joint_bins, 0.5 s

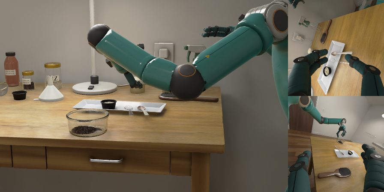R joints 58 25 -7 102 106 -82 15, 446 18 224, -25 96 -14, 86 28 42, 126, tips 0 -75 146, 12 74 147, -12 74 147. L joints 11 65 40 92 115 -99 -37, 392 454 153, 25 -74 -63, -67 34 -66, 43, tips 0 32 145, 12 -28 146, -12 -28 146. Torso joints 395. Camera -821 1346 464, 77 -59 -24, -60 -80 -1

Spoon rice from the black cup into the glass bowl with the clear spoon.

129 128 128 128 128 128 129 255 128 128 128 128 128 128 128 128 128 160 161 71 129 103 132 44 100 128 136 130 128 121 129 128 121 129 127
